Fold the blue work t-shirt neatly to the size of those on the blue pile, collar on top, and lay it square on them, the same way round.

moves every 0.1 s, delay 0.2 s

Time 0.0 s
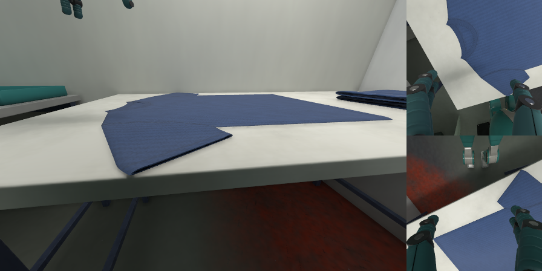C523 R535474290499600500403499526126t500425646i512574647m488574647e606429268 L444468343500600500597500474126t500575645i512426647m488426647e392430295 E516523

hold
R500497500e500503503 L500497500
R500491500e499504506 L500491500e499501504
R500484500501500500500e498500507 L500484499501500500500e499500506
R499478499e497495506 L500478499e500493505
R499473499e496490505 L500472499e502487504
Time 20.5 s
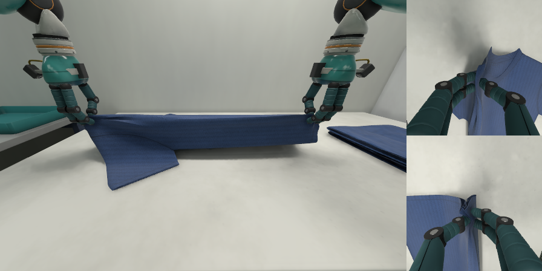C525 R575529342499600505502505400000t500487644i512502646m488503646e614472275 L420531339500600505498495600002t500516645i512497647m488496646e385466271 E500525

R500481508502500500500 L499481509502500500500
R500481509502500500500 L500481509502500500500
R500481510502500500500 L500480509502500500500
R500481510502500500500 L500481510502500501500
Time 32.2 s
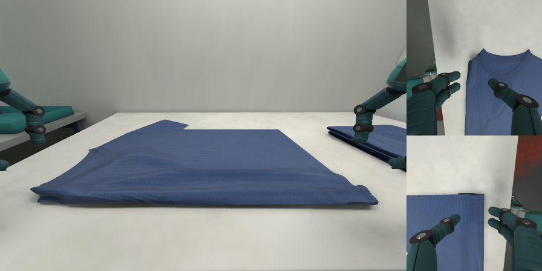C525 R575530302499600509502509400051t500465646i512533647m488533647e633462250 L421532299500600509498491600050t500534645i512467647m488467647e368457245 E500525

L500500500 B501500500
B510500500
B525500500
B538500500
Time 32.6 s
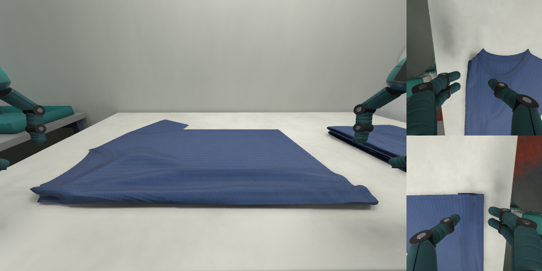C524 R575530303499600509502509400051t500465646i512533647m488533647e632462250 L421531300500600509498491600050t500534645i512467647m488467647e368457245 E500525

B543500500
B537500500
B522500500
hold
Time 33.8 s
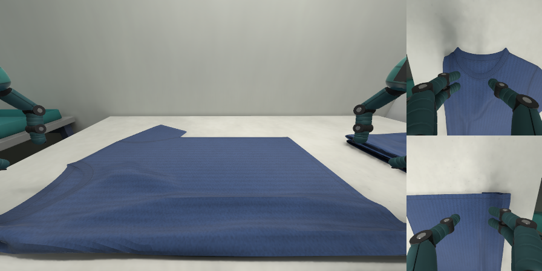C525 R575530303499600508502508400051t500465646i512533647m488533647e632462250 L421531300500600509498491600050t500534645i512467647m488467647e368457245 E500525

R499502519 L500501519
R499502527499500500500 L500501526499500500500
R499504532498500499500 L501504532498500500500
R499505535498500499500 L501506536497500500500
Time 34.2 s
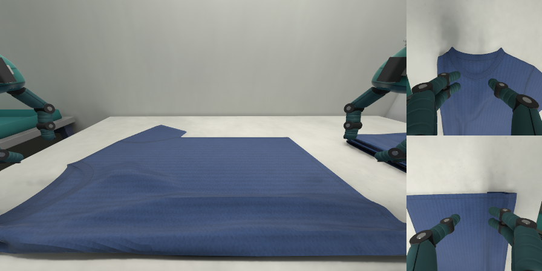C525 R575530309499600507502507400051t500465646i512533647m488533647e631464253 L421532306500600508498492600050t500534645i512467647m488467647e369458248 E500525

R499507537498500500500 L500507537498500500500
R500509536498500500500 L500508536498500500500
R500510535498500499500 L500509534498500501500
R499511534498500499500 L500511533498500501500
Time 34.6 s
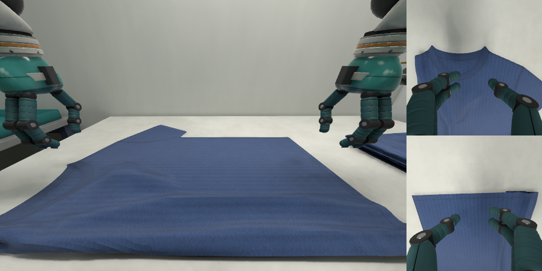C525 R574532322499600504502504400051t500465646i512533647m488533647e624470264 L421534319500600504498496600050t500534645i512467647m488467647e375463259 E500525

R499512533 L500513533499500500500
R500513532499500500500 L500514532499500500500
R500516528e478507518 L500515528499500500500
R500517523500500499500 L501516523
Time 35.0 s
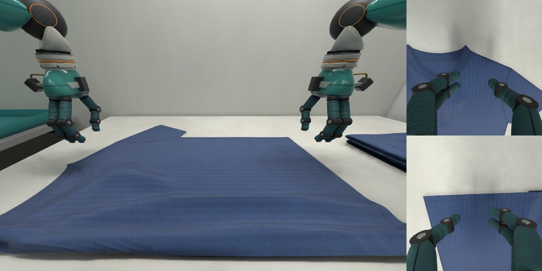C525 R574537337500600500502500400051t500465646i512533647m488533647e614475274 L421539334500600500498500600050t500534645i512467647m488467647e384469270 E500525

R500512517500500499500 L500513516500500501500
R500508509 L500508509
R500503504 L500503505
hold
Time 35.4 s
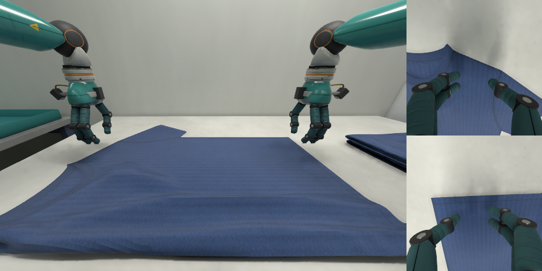C525 R574544347500600498502498400051t500465646i512533647m488533647e605478281 L421546344500600498498502600050t500534645i512467647m488467647e393474277 E500525

hold
hold
R500502500 L500502500
R500505500 L500505500
R499509499 L500508499
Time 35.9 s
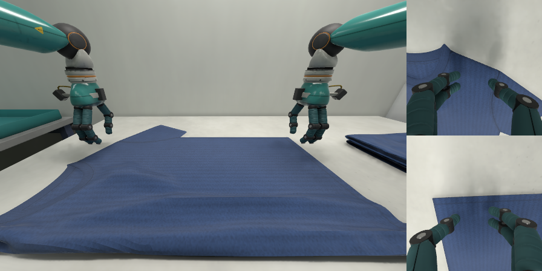C525 R574545348500600498502498400051t500465646i512533647m488533647e604479281 L421546345500600498498502600050t500534645i512467647m488467647e394475278 E500525

R499511499 L499511499
R499511499500499500500 L499512499500500499500
R499511499 L500512500
R500512499 L500511500
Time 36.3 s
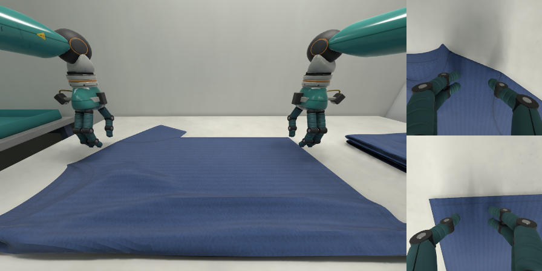C525 R573548348500600498502498400051t500465646i512533647m488533647e604481281 L421550345499600498498502600050t500534645i512467647m488467647e394477278 E500525

R500512499 L500512499
R500509499 L500509499
R500506499 L500506500499500500500
hold
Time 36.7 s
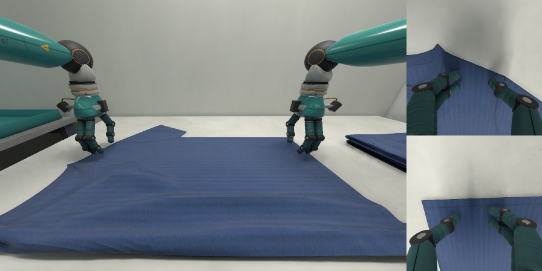C525 R573553347500600498502498400051t500465646i512533647m488533647e604483281 L420555345500600498498502600050t500534645i512467647m488467647e394479278 E500525

hold
hold
R499500500
R499501500 L500501500
R500503500 L500503500
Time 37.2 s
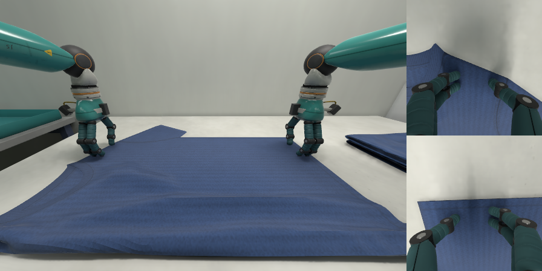C525 R573555347500600498502498400051t500465646i512533647m488533647e604484281 L420556345500600497498503600050t500534645i512467647m488467647e395480279 E500525

R500504500 L500504500
R500503500 L500503500
R500504500 L500504500
Ri500499500
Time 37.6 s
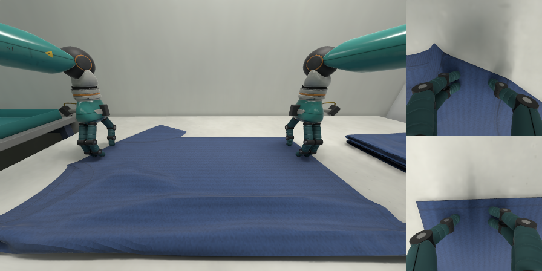C525 R573556347500600498502498400051t500465645i512534647m488533647e603485281 L420557345500600497498503600050t500534645i512467647m488467647e395481279 E500525

hold
R500504500 L500504500
hold
Rt500501500 Lt500501501
hold
R500503500i500499499
hold
Rm500501500
Ri500499500
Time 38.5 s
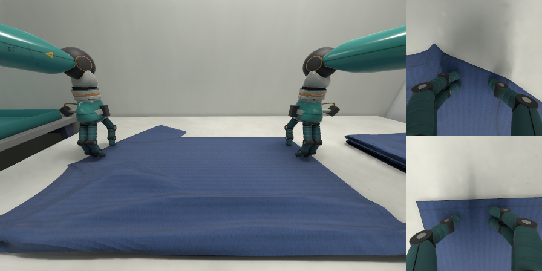C524 R573556348500600499502499400050t500466645i512533646m488533646e603485282 L420557345500600498498502600049t500534646i512467647m488467647e395481279 E500525

hold
Rt500504500i500496500m500496500 Lt500496500i500504500m500504500
L500503499t500495500i500505500m500505500
Rt500505500i500496500m500495500 Lt500495500i500505500m500505500
Rt500504500i500496500m500495500 Lt500495500i500505500m500505500
R501504499t500504500i500496500m500495500 Lt500495500i500505500m500505500
Rt500504500i500496500m500495500 Lt500495500i500505500m500505500
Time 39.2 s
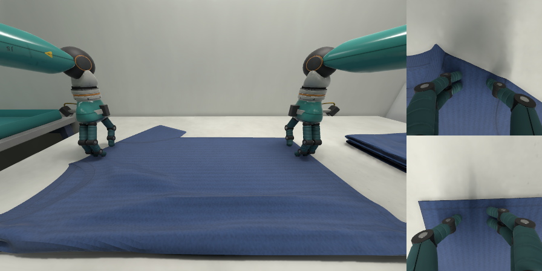C525 R573556348500600499502499400043t500470645i512529646m488530646e603485281 L420557345500600498498502600042t500530646i512471647m488471647e395481279 E500525

Rt500504500i500496500m500495500 Lt500495500i500505500m500505500
Rt500504500i500496500m500496500 L500504500t500495500i500505500m500505500
Rt500504500i500496500m500496500 Lt500495500i500505500m500505500
Rt500504500i500496500m500496500 Lt500495500i500505500m500505500
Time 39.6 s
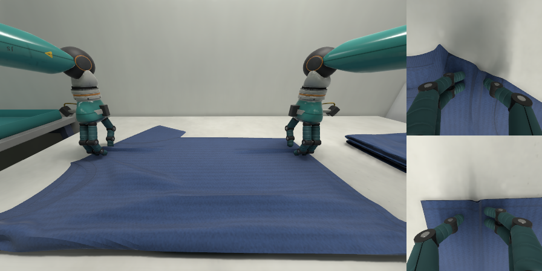C525 R573556348500600499502499400034t500473645i512525646m488525646e603485281 L420557345500600498498502600031t500524645i512477647m488477647e395481279 E500525

Rt500504500m500496500 Lt500495500i500505500m500505500
Rt500504501i500496501m500496501 Lt500495500i500505500m500505500
Rm500496501 Lt500496500i500505500m500505500
Rt500504500i500496500m500495500 Lt500496500i500505500m500505500
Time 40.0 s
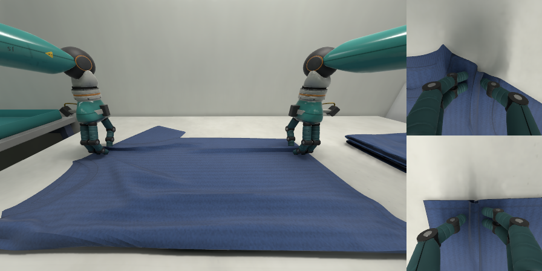C525 R573556348500600499502499400027t500477645i512521646m488521646e603485281 L421557345500600498498502600021t500519645i512481647m488481647e395481279 E500525

Rt500505500i500495500m500494500 Lt500496500i500505500m500505500
Rt500505500i500495500m500494500 Lt500496500i500505500m500505500
Rt500504500i500495500m500495500 Lt500496500i500505500m500505500
Rt500505500i500495500m500495500 Lt500496500i500505500m500505500
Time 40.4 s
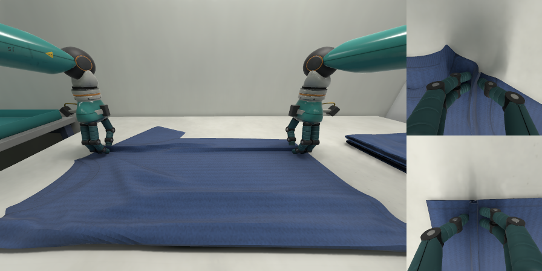C525 R573556348500600499502499400017t500482645i512516647m488516647e603485281 L421557345500600498498502600009t500514645i512488646m488487647e395481279 E500525

R500504500i500495500m500495500 Lt500496500i500505500m500505500
Rt500504500i500495500m500495500 L499504500t500496500i500505500m500505500
Rt500504500i500494500m500495500 Lt500501500i500505500m500506500
Rt500504500i500494500m500495500 Lt500500499i500506499m500507499
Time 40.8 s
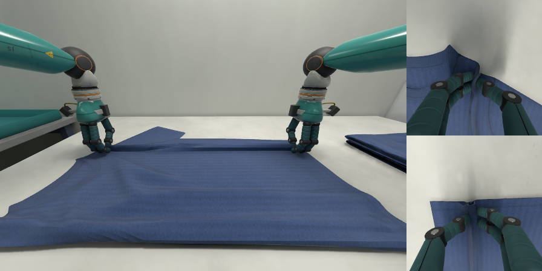C525 R573556348500600498502498400008t500487645i512512647m488511647e603485281 L421557345500600498498502600003t500511645i512492647m488491647e395481279 E500525

Rt500504500i500494500m500495500 L499504500t500493497i500506497m500506497
R501504500t500501500i500493499m500494499 Lt500481491i500513493m500513493
Ri500498499m500493499 Lt500471485i500520489m500520489
R501504500t500507497i500493497m500494497 Lt500470482i500522487m500522487
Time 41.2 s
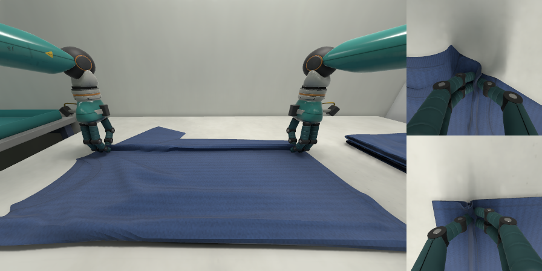C525 R573556348500600498502498400001t500489646i512507648m488507648e603485282 L420557345501600498498502600000t500512645i512494646m488494647e395481279 E500525

Rt500518491i500485493m500486493 Li500522488
Rt500528484i500478488m500479488
Rt500529482i500477487m500478487 L500504499
Rm500478487 Lt500471483
Rt500528483
R500504499
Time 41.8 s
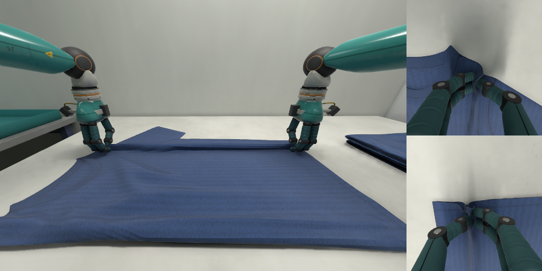C525 R573556347500600498502498400000t500491645i512504646m488504646e603485281 L420557345500600498498502600000t500511645i512495646m488495646e395481279 E500525

hold
hold
L499505500
R501505500
Lm500522488
L500504499
R501504500
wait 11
R501502498 L499503499
R501500497 L499501498
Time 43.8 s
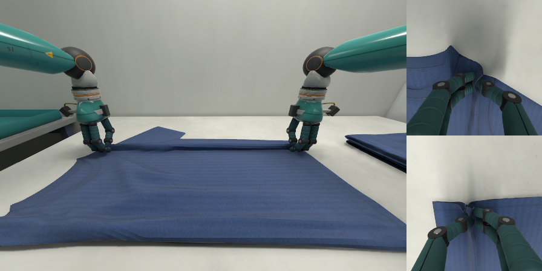C525 R573556348500600498502498400000t500491645i512504646m488504646e603485281 L420557345500600498498502600000t500511645i512495646m488494646e395481279 E500525

R501496496 L499497495500500500500
R501492494 L499492493
R500488493 L499489493
R500488492 L500488492500499500500
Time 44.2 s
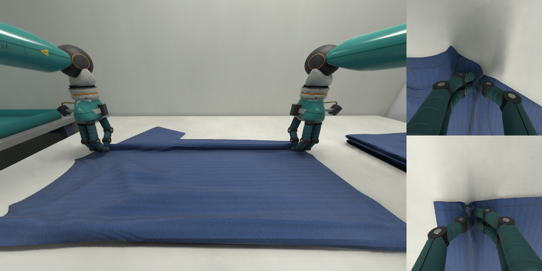C525 R573555346500600498502498400000t500491645i512504646m488504646e605484280 L420557344500600498498502600000t500511645i512495646m488495646e394480278 E500525

R501489492500500501500 L500489492
R501489492 L499489493500500500500
R501489492500501500500 L499489493
R501488493 L499488492500500500500
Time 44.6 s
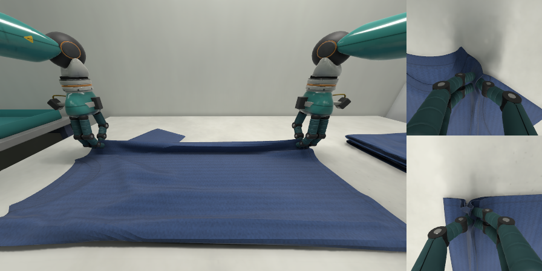C525 R573549343500600499502499400000t500491645i512504646m488504646e608481278 L420551340500600499498501600000t500511645i512495646m488495646e390477275 E500525

R501489493500500500500 L500489492
R500490493 L499491493501500500500
R500493495500500500500 L499494496
R500496498 L499496498
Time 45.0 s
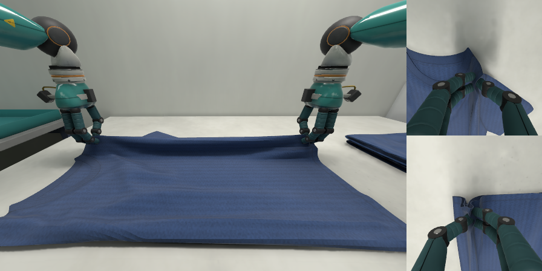C525 R574544339500600499502499400000t500491645i512504646m488504646e612479276 L420545337500600499498501600000t500511645i512495646m488495646e387474273 E500525

R500499499
hold
hold
L500500499
hold
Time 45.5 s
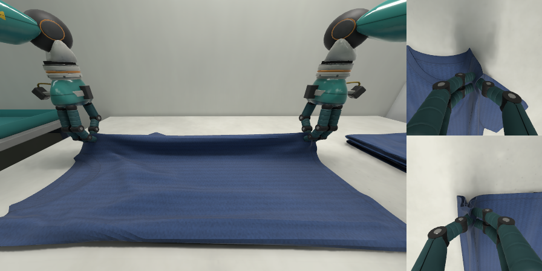C525 R574542338500600500502500400000t500491645i512504646m488504646e613477275 L420544336500600500498500600000t500511645i512495646m488495646e385472271 E500525

hold
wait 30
R500499499 L500499499
R500498498 L500498498
R500496496 L500496497
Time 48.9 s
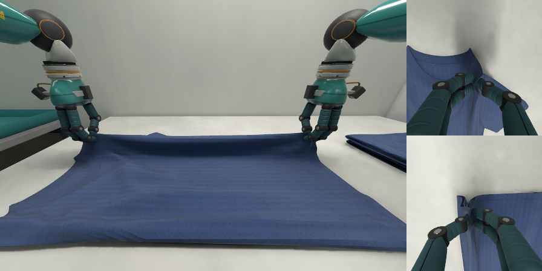C525 R574542338500600499502499400000t500491645i512504646m488504646e613477275 L420544336500600500498500600000t500511645i512495646m488495646e385472271 E500525

R501494494 L500494495
R501492492 L500492492
R500491491 L500490490
R500488489 L500488488
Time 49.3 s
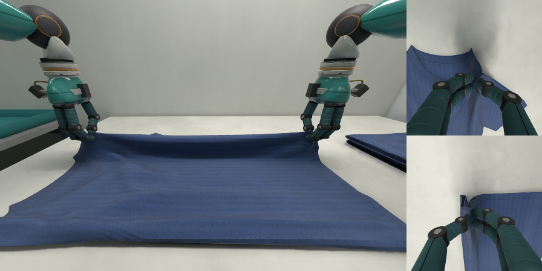C525 R574540337500600500502500400000t500491645i512504646m488504646e614477274 L420542334500600500498500600000t500511645i512495646m488495646e384471270 E500525

R501486487 L500486487
R500485485 L500484485
R500484484 L500484484
R500483484 L500484484
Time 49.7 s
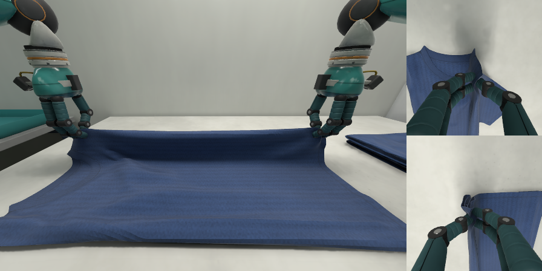C525 R574535332500600500502500400000t500491645i512504646m488504646e618474271 L420537329500600500498500600000t500511645i512495646m488495646e381468267 E500525

R500483485 L500484484499500501500
R501484484 L500483484
R501484484 L500483484
R500484484 L500483484
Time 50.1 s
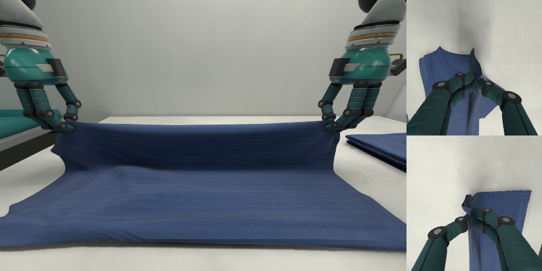C525 R574528325500600500502500400000t500491645i512504646m488504646e622470267 L420530322500600500498500600000t500511645i512495646m488495646e378464262 E500525

R500483484e507487490 L500483484
R500483484 L500484484
R500484484 L500484484
R500484485 L500483484
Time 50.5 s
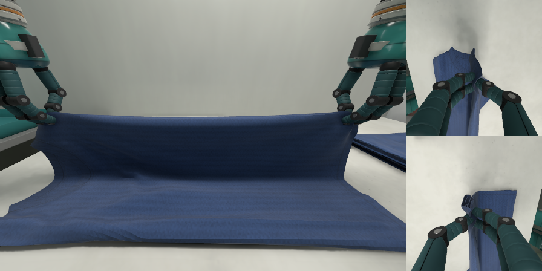C525 R574521318500600500502500400000t500491645i512504646m488504646e625465263 L420522315499600500498500600000t500511645i512495646m488495646e375460257 E500525

R501484485 L499483485
R500483484 L500484484
R500483484 L500484484
R500484484 L500483484
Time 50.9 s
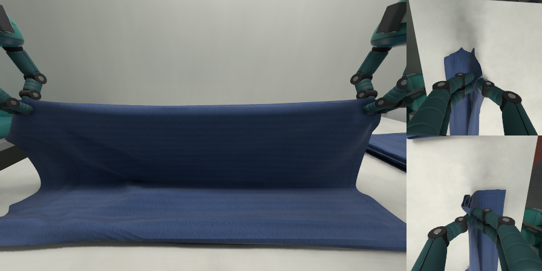C525 R574514312500600500502500400000t500491645i512504646m488504646e627461258 L421516309499600500498500600000t500511645i512495646m488495646e372456252 E500525

R501484484 L500483484
R501484485 L500484485
R500485486 L500486486
R500487488 L500488488
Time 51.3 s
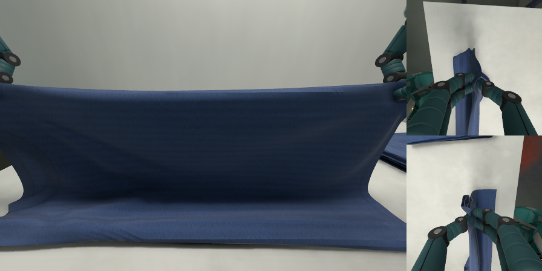C525 R574507304500600500502500400000t500491645i512504646m488504646e630457254 L421508302499600500498500600000t500511645i512495646m488495646e370452247 E500525

R500489490 L500489490
R500491492500501500500 L500491492
R500494494 L500493493
R500496496 L500496495
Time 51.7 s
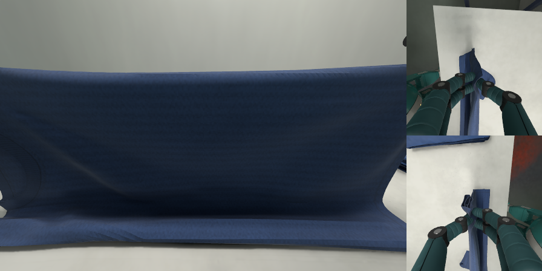C525 R575500298500600500502500400000t500491645i512504646m488504646e631454250 L421502296500600500498500600000t500511645i512495646m488495646e369450243 E500525

R500497498 L500497498
hold
hold
hold
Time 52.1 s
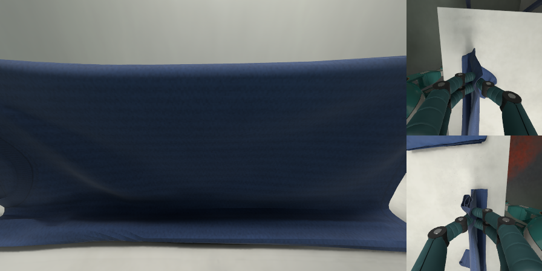C525 R574498296500600500502500400000t500491645i512504646m488504646e631453249 L421499293500600499498501600000t500510645i512495646m488495646e369449242 E500525

hold
hold
hold
hold
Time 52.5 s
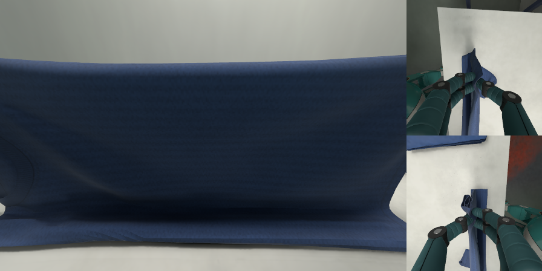C525 R574498296500600500502500400000t500491645i512504646m488504646e631453249 L421499294500600499498501600000t500510645i512495646m488495646e369449242 E500525

hold
hold
R500501500 L499501500
R500502501 L499502501
R501504502 L499504502
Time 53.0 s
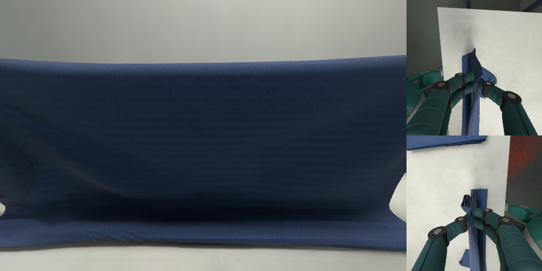C525 R574498296500600500502500400000t500491645i512504646m488504646e631453249 L421499294500600499498501600000t500510645i512495646m488495646e369449242 E500525

R501506503 L499506503501501500500
R500508506 L499508505
R500508508499499500500 L498508507500500499500
R500508511 L499508511e502501506
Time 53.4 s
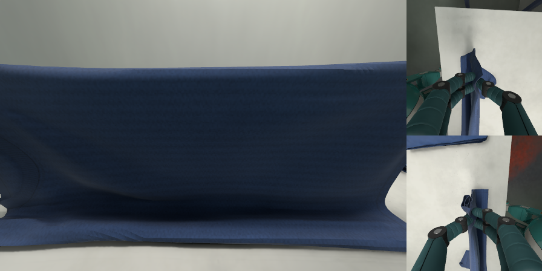C525 R575500297500600500502500400000t500491645i512504646m488504646e631453249 L421502295500600500498500600000t500511645i512495646m488495646e369449242 E500525

R500507514499500500500 L499508514499500500500e504501510
R500507517 L500507516
R500508517499500500500 L500507517499500500500
R500507516499500500500 L500507517498500500500
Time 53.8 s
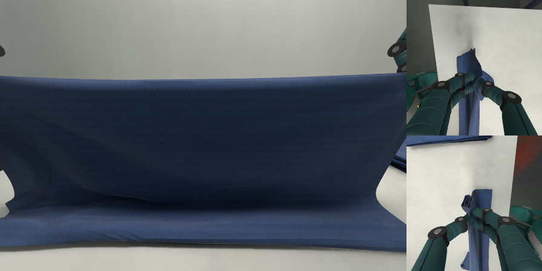C525 R574503302500600499502499400000t500491645i512504646m488504646e630456253 L420505299500600499498501600000t500510645i512495646m488495646e370450245 E500525

R500507516499500500500 L500507516
R500509514499500500500 L500508514499500500500
R500510512499500500500e494502509 L500510513499500500500
R500511512498500500500 L500511512499500500500
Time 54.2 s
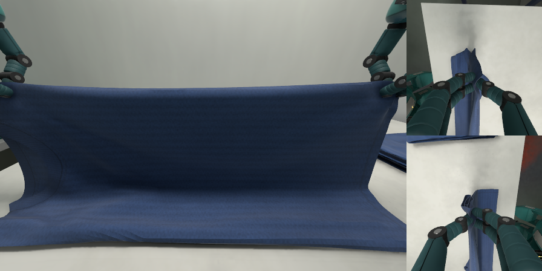C525 R574507310500600496502496400000t500491645i512504646m488504646e627459259 L420509307500600497499503600000t500510645i512495646m488495646e372453251 E500525

R500511512 L500511512499500500500
R500513510499500500500 L500512511498500500500
R500513510499500500500 L500513510
R500513510499500499500 L500514510499500500500
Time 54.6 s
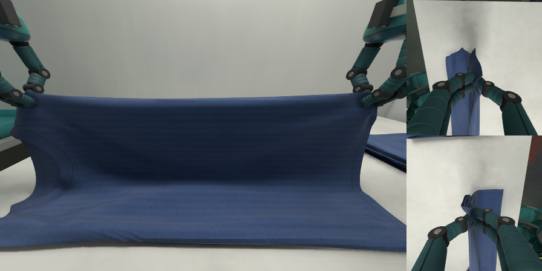C525 R574513315500600494502494400000t500491645i512504646m488504646e624461263 L420514312501600494499506600000t500510645i512495646m488495646e374456256 E500525

R500514509498500499500 L500514510499500500500
R501515509 L500514510498500500500
R500515509499500500500 L500514509
R500514509499500500500 L500515509499500501500
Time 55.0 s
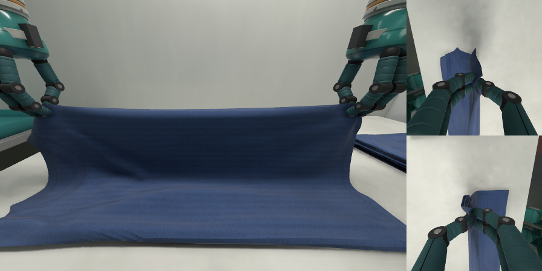C525 R574519319500600491502491400000t500491645i512504646m488504646e622465266 L420520317501600492499508600000t500510645i512495646m488495646e377459260 E500525

R500514510498500500500 L500515510499500500500
R500515510 L500515510498500500500
R500515509499500500500 L500515509
R500515509499500500500 L500514509499500500500
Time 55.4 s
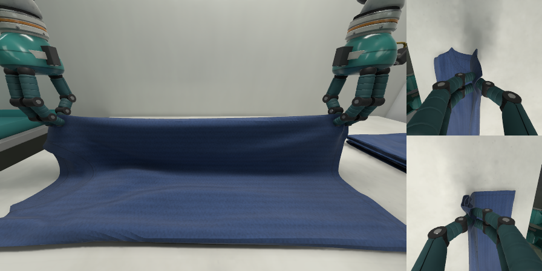C525 R574525323500599488502488401000t500491645i512504646m488504646e619468270 L420526321501599489499511599000t500510645i512495646m488495646e379463264 E500525

R500514510499500500500 L500514510499500500500
R500514510498500500500 L500514510498500500500
R500514510 L500514511
R500513511499500500500 L500513511499500500500
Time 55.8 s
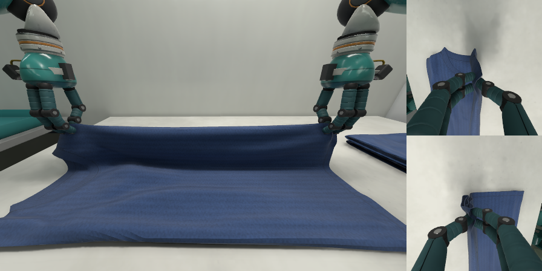C525 R574531327500599486502487401000t500491645i512504646m488504646e616472273 L420532325500599487499513599000t500510645i512494646m488495646e383467268 E500525

R500512511499500500500 L500512511499500500500
R500511511499500500500 L500512512498500500500
R500511512498500499500 L500512512
R500512513 L500512512499500501500
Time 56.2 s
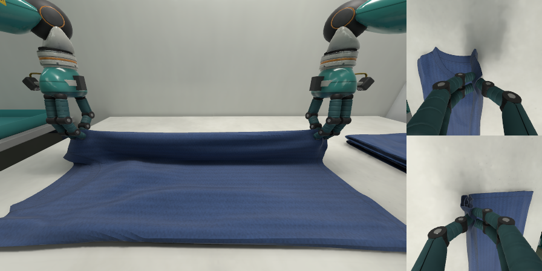C525 R574538332500599484502484401000t500491645i512504646m488504646e612476276 L420539330501599484499516599000t500510645i512494646m488495646e387471273 E500525

R500512512499500500500 L499512512499500501500
R501511512499500500500 L500511513499500500500
R500510513499500500500 L500510513499500500500
R500510513499500500500 L500511513498500500500
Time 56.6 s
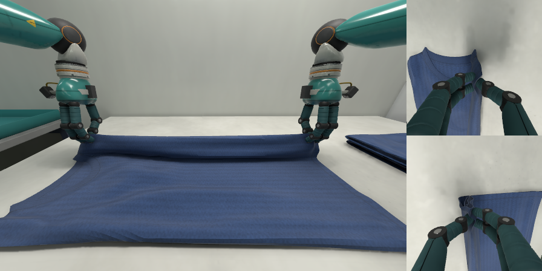C525 R574542337500598481502481402000t500491645i512504646m488504646e606479280 L420544335500598482499518598000t500510645i512494646m488495646e392474277 E500525

R500511513498500500500 L500511513
R500511514 L501511514499500500500
R500510513499500499500 L500510514499500500500
R500509512499500499500 L500509512499500500500
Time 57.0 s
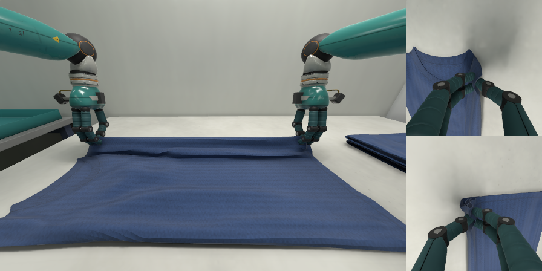C525 R574547342500598478502478402000t500491645i512504646m488504646e598482285 L420548340501598479499521598000t500510645i512494646m488495646e400478282 E500525

R500507511 L500507510499500501500
R500505509 L500506508
R500504506499500500500 L500505506
R500503504 L500503504500500500500
